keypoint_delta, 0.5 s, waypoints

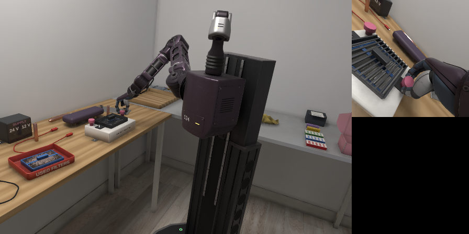R -240 455 1257, 0 100 1, -94 0 33, 23, tips 13 20 104, 20 55 105, 6 56 105, -9 36 47, -18 35 43. Base. Camera 543, 4 34 94, 99 -11 0

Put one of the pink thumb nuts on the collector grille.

R499501501479500491523501505t501519495i498490497m500491497r500500500l500500500 B500500500
